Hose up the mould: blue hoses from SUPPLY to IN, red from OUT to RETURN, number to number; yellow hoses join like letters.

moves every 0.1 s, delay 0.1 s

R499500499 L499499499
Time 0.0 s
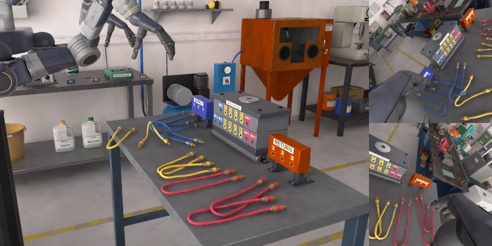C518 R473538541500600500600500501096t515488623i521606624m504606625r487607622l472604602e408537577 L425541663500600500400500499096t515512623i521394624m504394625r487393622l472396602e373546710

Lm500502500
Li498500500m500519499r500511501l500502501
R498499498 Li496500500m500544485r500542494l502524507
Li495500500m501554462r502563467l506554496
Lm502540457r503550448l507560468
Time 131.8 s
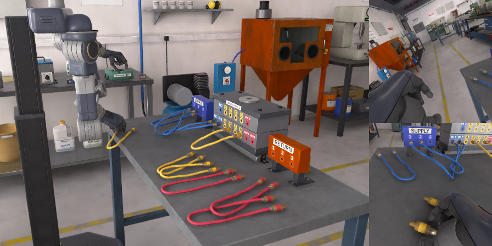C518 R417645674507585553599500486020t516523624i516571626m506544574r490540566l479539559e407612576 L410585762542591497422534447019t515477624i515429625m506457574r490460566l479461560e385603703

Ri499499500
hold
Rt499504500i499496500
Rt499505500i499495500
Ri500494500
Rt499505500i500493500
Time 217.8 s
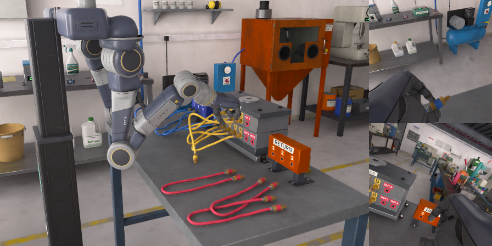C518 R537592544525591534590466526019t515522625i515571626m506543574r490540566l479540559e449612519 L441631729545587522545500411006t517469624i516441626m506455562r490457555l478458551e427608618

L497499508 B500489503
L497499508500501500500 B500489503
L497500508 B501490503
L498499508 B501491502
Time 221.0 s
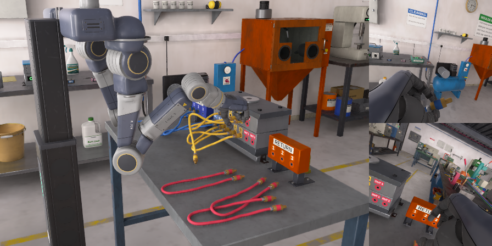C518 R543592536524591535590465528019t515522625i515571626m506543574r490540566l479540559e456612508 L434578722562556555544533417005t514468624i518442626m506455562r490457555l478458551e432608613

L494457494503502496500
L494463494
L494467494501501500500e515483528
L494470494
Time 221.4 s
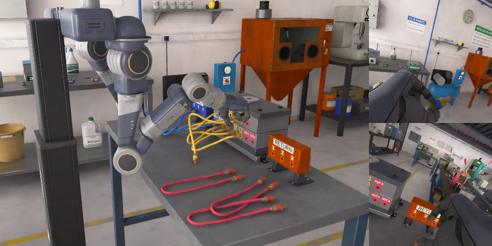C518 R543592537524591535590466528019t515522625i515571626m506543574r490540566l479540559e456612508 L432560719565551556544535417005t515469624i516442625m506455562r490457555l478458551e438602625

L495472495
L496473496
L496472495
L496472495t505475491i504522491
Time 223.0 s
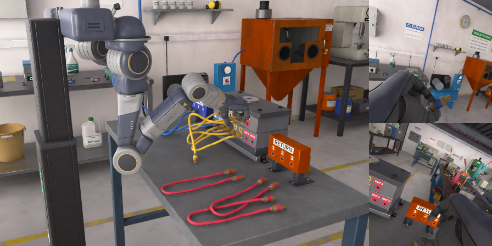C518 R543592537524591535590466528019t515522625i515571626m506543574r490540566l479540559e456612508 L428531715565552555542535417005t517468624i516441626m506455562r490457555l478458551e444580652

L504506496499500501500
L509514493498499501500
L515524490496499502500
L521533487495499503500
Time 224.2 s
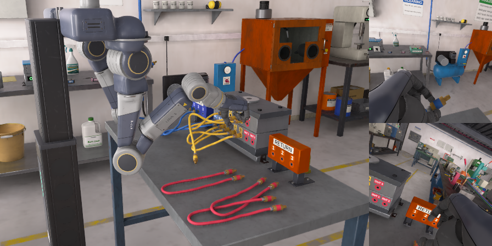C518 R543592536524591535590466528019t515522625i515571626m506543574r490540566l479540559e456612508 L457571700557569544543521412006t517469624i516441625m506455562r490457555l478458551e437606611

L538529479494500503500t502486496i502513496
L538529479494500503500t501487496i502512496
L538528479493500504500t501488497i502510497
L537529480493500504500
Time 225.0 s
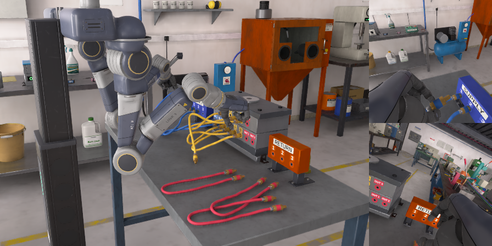C518 R543592536524591535590466528019t515522625i515571626m506543574r490540566l479540559e456612508 L490600684548583529542508409006t517469624i516441626m506455562r490457555l478458551e432609601

L529542502493500504500t502487496i502512496
L527539503494501503500t502484495i502514495
L523534504496501502500t502482494i503516494
L518528504497500501500t502480493i503518493
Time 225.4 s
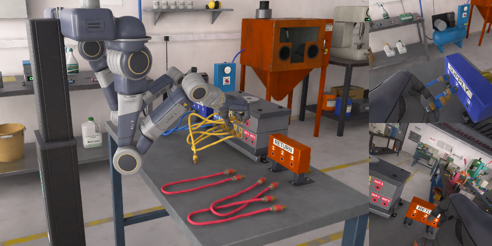C518 R543592536524591535590466528019t515522625i515571626m506543574r490540566l479540559e456612508 L503619684543588521541501409005t517469624i516441625m506455562r490457555l478458551e437607601

L514521504t503478492i504521492
L510517504t503476491i504523490
L507512503t502479493i502520492
L504507502t503487496i498513495
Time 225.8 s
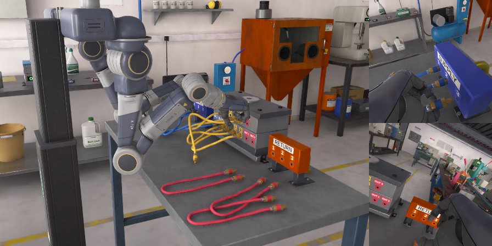C518 R543592536524591535590466528019t515522625i515571626m506543574r490540566l479540559e456612508 L510628686543588519541500409004t515468624i519442626m506455562r490457555l478458551e440606603

Lt504489497i500510496
L499500500i502510497
hold
hold
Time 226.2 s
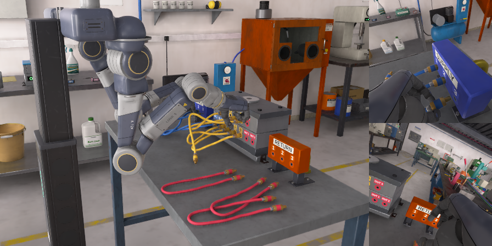C518 R543592536524591535590466528019t515522625i515571626m506543574r490540566l479540559e455612508 L510630687543588519541500409006t517469624i516441626m506455562r490457555l478458551e441605603

hold
L502499498
L505499497
L504499497
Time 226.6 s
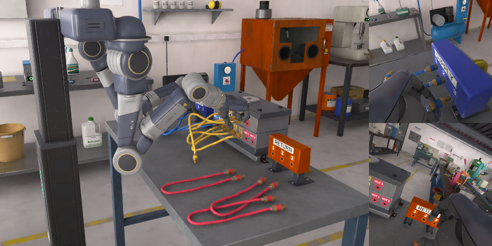C518 R543592536524591535590466528019t515522625i515571626m506543574r490540566l479540559e456612508 L511630686543588519541500409005t517468624i516440626m506455562r490457555l478458551e441605603

hold
hold
hold
L499499501
L500498501
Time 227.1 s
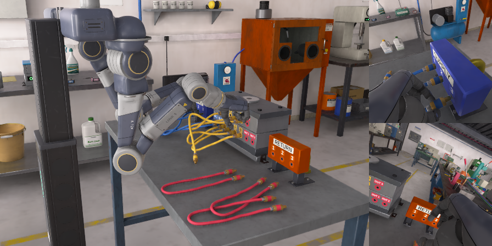C518 R543592536524591535590466528019t515522625i515571626m506543574r490540566l479540559e456612508 L512630686543588519541500409005t517468624i516440626m506455562r490457555l478458551e442605603

L502498502
L504499503
L503499502
hold
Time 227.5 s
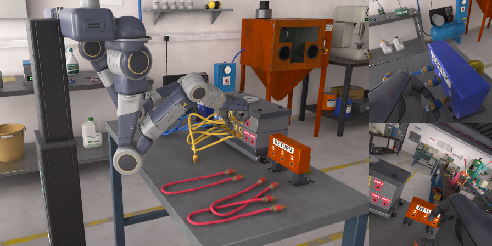C518 R543592536524591535590466528019t515522625i515571626m506543574r490540566l479540559e456612508 L513629687543588519541500409005t516468624i516441626m506455562r490457555l478458551e443604603

Lt503487496i502514495
Lt503484495i502516494
L501499500t503479493i503521492m500500501r500500501
L502498501500498500500t505469487i506530485l500500501
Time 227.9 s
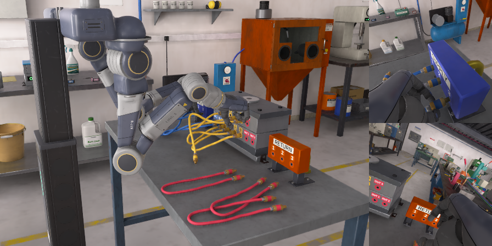C518 R543592536524591535590466528019t515522625i515571626m506543574r490540566l479540559e456612508 L513629687543588519541500409005t516468624i516441626m506455562r490457555l478458551e443604604

L504497501500495500500t506465484i507534482e511494499
L506497501500494499500e513493499
L507498500500495499500r500500499
L508498500501495500500
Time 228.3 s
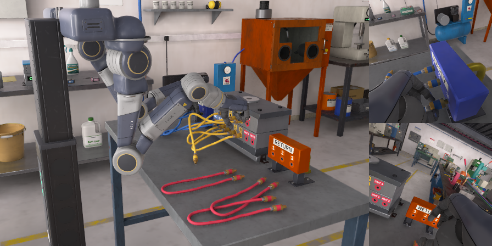C518 R543592536524591535590465528019t515522625i515571626m506543574r490540566l479540559e456612508 L515629688541588522547500412004t514467624i516441626m506455563r490457556l478458551e447602603

L508499500501495500500
L510498500500495499500
L511498500500495499500
L511497500t511467484l501500499
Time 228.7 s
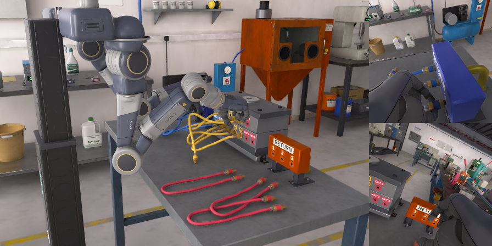C518 R542592536524591535589465528019t515522625i515571626m506543574r490540566l479540559e456612508 L516629688538589525555500416003t512466623i516441626m506455563r490457556l478458551e450600604

L510496500t507468485i507535481
L509497502501500498500
L509500502
L509502500500500499500
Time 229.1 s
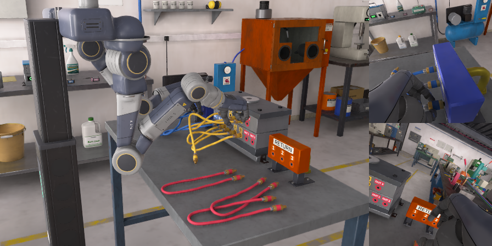C518 R542592536524591535589465528019t515522625i515571626m506543574r490540566l479540559e456612509 L516628688538589527557501418003t509465623i516440626m506455563r490457556l478458550e452599604

L509502497500500499500
L509499495
L509498495500501499500
L509498497
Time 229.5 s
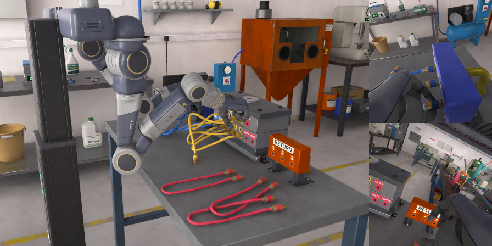C518 R542592537524591535589465528019t515522625i515571626m506543574r490540566l479540559e456612509 L517629688537589528559501419002t510464623i516439626m506455563r490457556l478458550e453599605

L508498498
hold
hold
hold
L504499498500504499500
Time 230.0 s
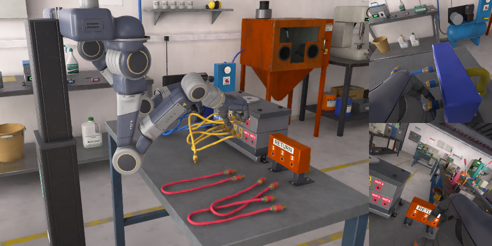C518 R542592537524591535589465528019t515522625i515571626m506543574r490540566l479540559e456612509 L517629688537589527559501419002t509464622i515439626m506455563r490457556l478458550e453598605

L501499499500507499500
L498499499500508499500
L496499499500507499500
L497499499500505499500
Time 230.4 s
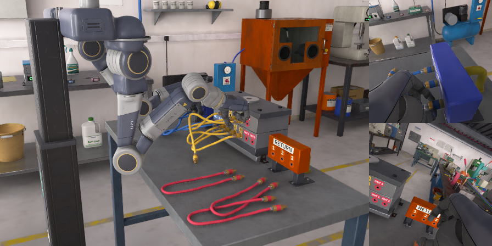C518 R543592536524591535590466528019t515522625i515571626m506543574r490540566l479540559e456612508 L517629688539589525553500415003t511465623i516440626m506455563r490457556l478458550e451600604

hold
hold
hold
R501494494498500505500 Lt504476491i505529487
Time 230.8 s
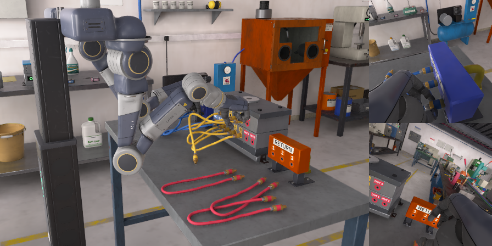C518 R543592536524591535590466528019t515522625i515571626m506543574r490540566l479540559e455612508 L516629688541588523549500413003t513466623i516440626m506455563r490457556l478458550e449601604

R502489489497500510500 Lt501491498i501510497
R502489489498500509500 Lt500501500i500499500
R500491491498500505500 Lt500501499i500497500
R499492492499500503500 Lt500502499i500497500
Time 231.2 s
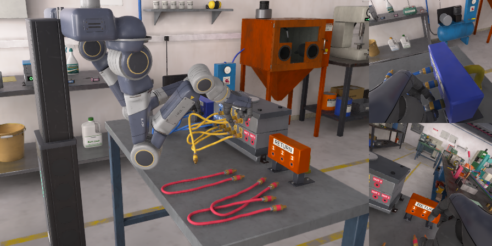C518 R544589533514594532593476529019t515522625i515571626m506543574r490540566l479540559e470610518 L516629688541588523549500413005t512467624i516439626m506455563r490457556l478458550e449601604

R500492492499500503500e521495504 Lt500503500i500497500
R500492492499500503500e521494502 Lt501509500i499491499m500500502r500502504l501502502
R500493493499500503500e520494502 Lt502508501i499492499m500501507l500502505
R501493493499500503500e519494501 Li499495500m500500506r500502507l500501504
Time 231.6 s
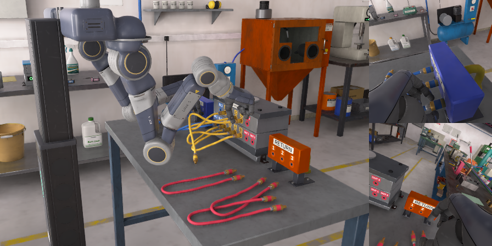C518 R544586529510595531594481529019t515523625i515571626m506543574r490540566l479540559e479608520 L516629688541588523549500413012t513472623i516434626m506455564r490458556l479459551e448601604

R501492493499500503500e519493499 Li500499500m500500506l500501506
R502489493e518496483 Lm500500505r500500504
R502489492499500501500e515499463 Lm500501504r500500502
R499491488e509500454 Lt501500500m500500502r500500502l501500502
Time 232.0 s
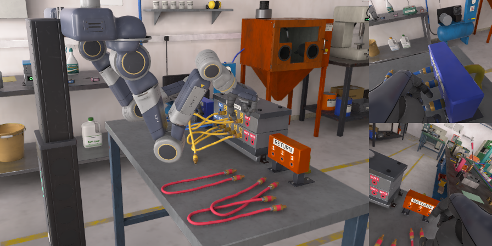C518 R545582527506595529594485530019t515523625i515571626m506543574r490540566l479540559e487605518 L516629688541588523549500413020t514477624i515429625m507456572r490460563l478461558e448601604

R498482476502500496500e508497463 Lm500500501r500500502
R499472467504500489500e510494476 L498498499
R499475472505500486500e501498484 L496496498
R498484483504500488500e492503489 L493492498500499500500
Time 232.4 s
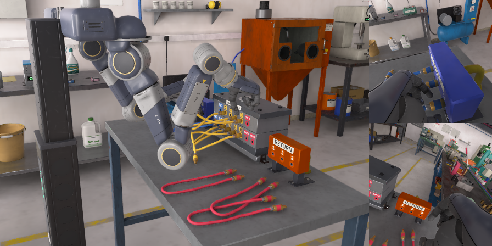C518 R545574517513594531593477529019t515523625i515571626m506543574r490540566l479540559e492604502 L516628688541588523549500413020t515477624i515429625m507457574r490459566l479461560e448601604

R498493493502500493500e493503495 L485485500500496500500
L475482503500490500500
L464483510501481499500
R499499500 L455487518501473499500
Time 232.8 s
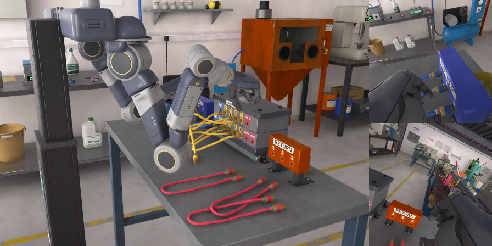C518 R545570513524591535590466528019t515523625i515571626m506543574r490540566l479540559e490605499 L510623688539588526556500417020t515477624i515429625m507457574r490459566l479461560e448602603

L448492523501467499500
L446497526501464499500
L448506525501466500500
L454513522501470500500
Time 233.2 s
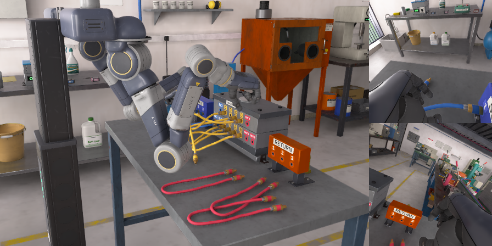C518 R545570513524591535590466528019t515523625i515571626m506543574r490540566l479540559e490605499 L487619698524587543588500452020t515477624i515429625m507457574r490459566l479461560e451600606

L462522518501475500500
L471527514501481500500
L481524509500487500500
L488515505500492500500
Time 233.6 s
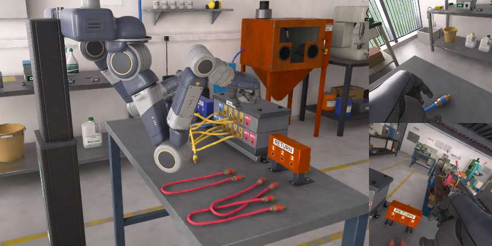C518 R545570513524591535590466528019t515523625i515571626m506543574r490540566l479540559e490605499 L470628707505586550599500489020t515477624i515429625m507457574r490459566l479461560e453597613

L494507502
hold
hold
L499500500
L497505503
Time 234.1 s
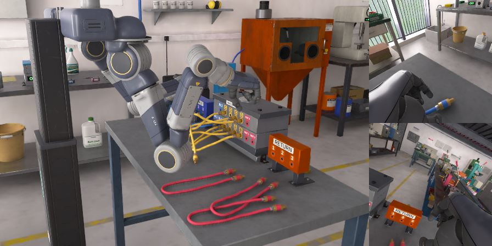C518 R545570513524591535590466528019t515523625i515571626m506543574r490540566l479540559e490605499 L467632708502586550600500496020t515477624i515429625m507457574r490459566l479461560e453597615

L494510507
L492516510
L491521512
L492521509
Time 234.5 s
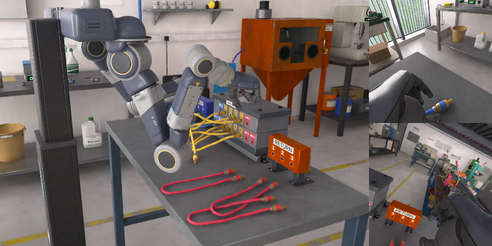C518 R545570513524591535590466528019t515523625i515571626m506543574r490540566l479540559e490605499 L465637711502586550600500496020t515477624i515429625m507457574r490459566l479461560e452597617

L495518505
L498512502
L499507500
hold
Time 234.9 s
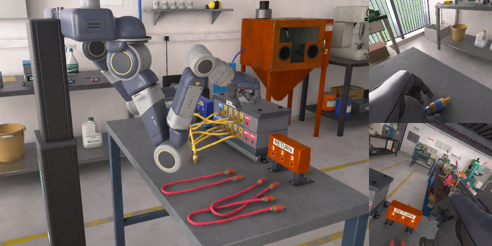C518 R545570513524591534590466528019t515523625i515571626m506543574r490540566l479540559e490605499 L463645714502586550600500496020t515477624i515429625m507457574r490459566l479461560e451597620

L499502499499499500500
hold
hold
Lt499497500i499504500
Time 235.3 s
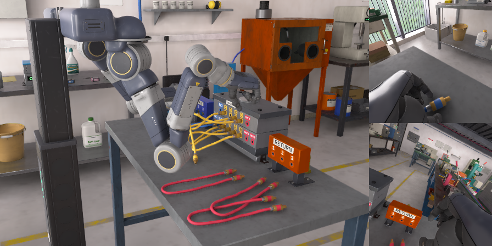C518 R545570513524591535590466528019t515523625i515571626m506543574r490540566l479540559e490605499 L463646714501587550600500497019t516477624i515429625m507457574r490459566l479461560e451596620

Lt499496500
Li500505500
Lt499496500i500506500
Li500506499
Lt499497500i500507499
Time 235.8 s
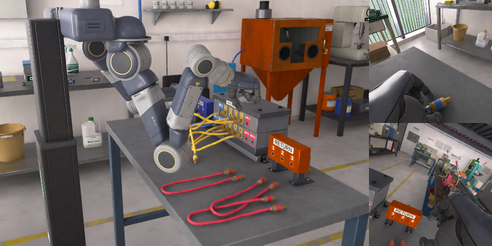C518 R545570513524591535590466528019t515523625i515571626m506543574r490540566l479540559e490605499 L463645714501587550600500497014t516473624i515432626m507457574r490459566l479461560e451596620

Lt499496500i500506500
hold
Lt499496500i500504500
Lt499500500i501506500
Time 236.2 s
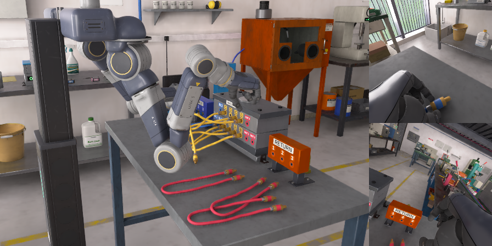C518 R545570512524591535590466528019t515523625i515571626m506543574r490540566l479540559e490605499 L463645714501587550600500497008t516470624i515439626m507456574r490459566l479461560e451596620

Lt500492498i502509497m500500499r500500499l500500499
L499502500t501483494i503517493m500500497r500500497l500500497
L499501500t502475491i504522490
L499497500m500500497r500500497l501500497
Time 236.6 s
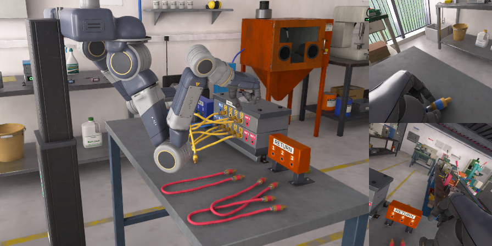C518 R545570513524591535590466528019t515523625i515571626m506543574r490540566l479540559e490605499 L463646714502587550600500497006t516470624i516442625m507456573r490459565l479461559e451596620

L498490499t501476491m500500497r500500497l501499497
L497479496500501500500t501483494i503515494m500500497
L495470490500502499500t500489497i501509497m500500497r500500497l500500498e501503486
L491463482500502499500m500500497l500500498
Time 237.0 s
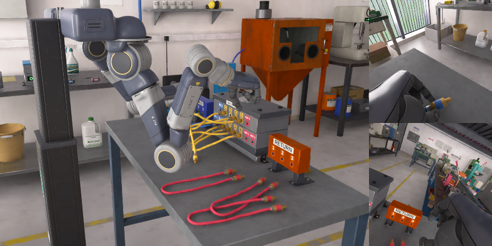C518 R545570513524591534590466528019t515523625i515571626m506543574r490540566l479540559e490605499 L463641714502587550600500496005t516469624i516442625m507456569r490459561l479460555e451597619

L488458476500503499500t501487497i502513496m500500497r500499497l500500498
L486457472500504499500t502485495i503515494m500500497l500499498
L488457469499504499500t502482494i503518493m500500497r500499498
L495459467499505499500t502480493i503520492m500499498r499499498l500499499
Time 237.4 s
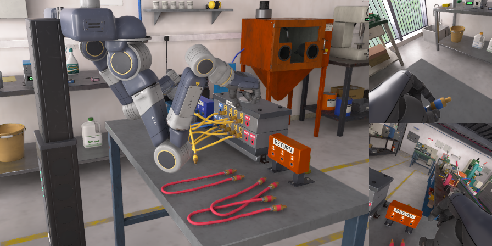C518 R545570513524591534590466528019t515523625i515571626m506543574r490540566l479540559e490605499 L458623704506587549600498491005t515469624i516441625m507456565r490459558l479460552e448601609

L503462465500507499500t503478492i504521491l500499499
L511465463499509499500t503477491i504522490m500499499r499499499l500499499
L517466462499510499500e506498483
L520467461499510498500t505478492i496523489e515492476
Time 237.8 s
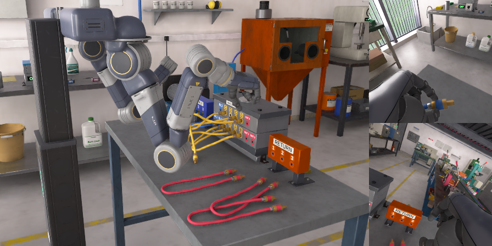C518 R545570513524591534590466528019t515523625i515571626m506543574r490540566l479540559e490605499 L460606688513587547598496480003t514467624i524442626m507455563r490458556l478459551e445603603

L520468460499510498500e519487470
L520468461499510499500t508478492i501523490r500499500e521482466
L520468462499510499500e522478463
L522472463499509499500t504477491i504522490e520475460
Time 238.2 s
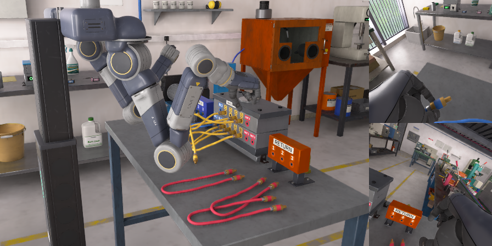C518 R545570513524591534590466528019t515523625i515571626m506543574r490540566l479540559e490605499 L469592670523587544593493465005t517468624i516442625m507455563r490457556l478458551e452598590

L525479466499509499500e515473459
L531493473499509499500e509474461
L537507480499509499500e504476465
L543518485499511499500e500484476
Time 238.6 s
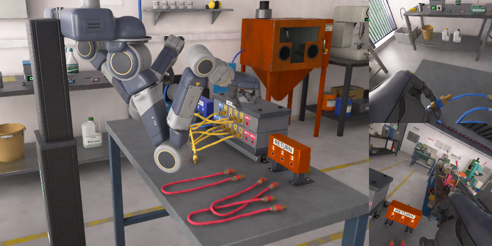C518 R545570512524591535590466528019t515523625i515571626m506543574r490540566l479540559e490605499 L482583655530587538587491452005t519468624i519442626m507455563r490457556l478459551e458587572

L546525488498513499500e497495490
L547527490498517498500e495503498
L546527491498522498500e494508503
L543526492498525499500e494512508
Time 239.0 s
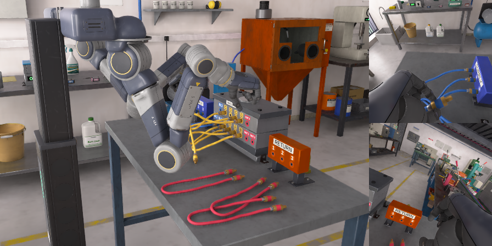C518 R546570513524591535590466528019t515523625i515571626m506543574r490540566l479540559e490605499 L503594649538588530576489435005t517468624i519441626m507455563r490457556l478459551e457584565

L539524493499525499500
L532522496499521499500
L526521499499516499500
L518519503499509499500
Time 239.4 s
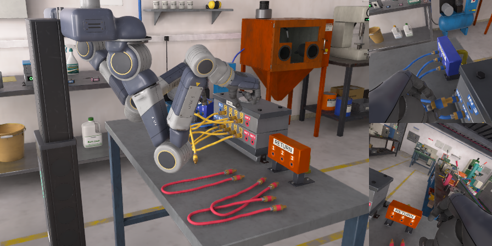C518 R545570512524591535590466528019t515523625i515571626m506543574r490540566l479540559e490605499 L521605645546588513548487414005t517468624i519441626m507455563r490457556l478459551e455588568

L512517505500504499500
L507513505
L503508504t505484495i500517493
L500503502t504491498i498511496
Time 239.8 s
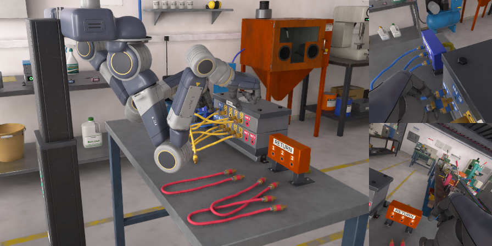C518 R546570513524591535590466528019t515523625i515571626m506543574r490540566l479540559e490605499 L528613646548588508540486409005t517468624i519441626m507455563r490457556l478459551e455590571

hold
Li500510496
Lt502489497i501509497
hold
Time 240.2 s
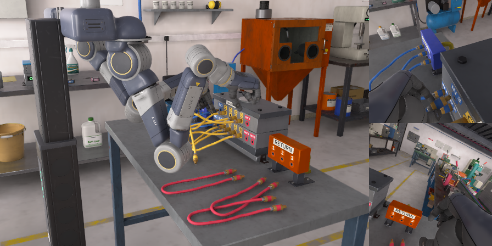C518 R545570512524591535590466528019t515523625i515571626m506543574r490540566l479540559e490605499 L529613646548587508540486410006t518469625i516442625m507455563r490457556l478459551e455590572

hold
hold
L498499501
hold
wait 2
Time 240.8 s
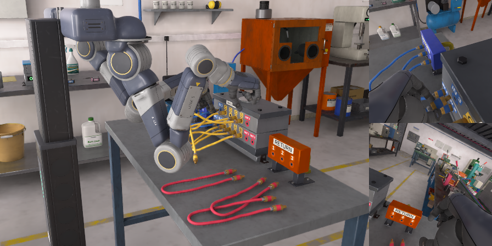C518 R545570513524591535590466528019t515523625i515571626m506543574r490540566l479540559e490605499 L529613646548587508540486410006t518469624i516441625m507455563r490457556l478459551e455590572

L501499500500502501500
L504500499499504501500
L503500499499503500500
hold
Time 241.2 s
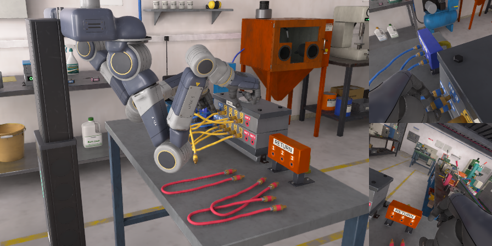C518 R545570512524591535590466528019t515523625i515571626m506543574r490540566l479540559e490605499 L530614646547588506537486408006t518469624i516441625m507455563r490457556l478459551e456589572

hold
L498498501500501500500t501489497
hold
L501499502
L504499503
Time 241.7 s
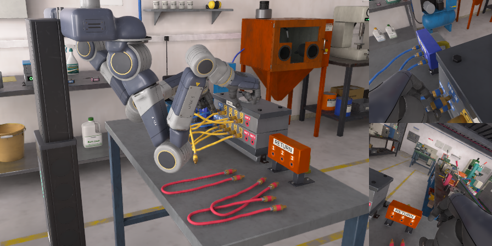C518 R545570512524591535590466528019t515523625i515571626m506543574r490540566l479540559e490605499 L530613646547588505536486408006t517469624i516441625m507455563r490457556l478459551e456589572

L503499503
hold
hold
L501498501500498500500t502485495i502514495
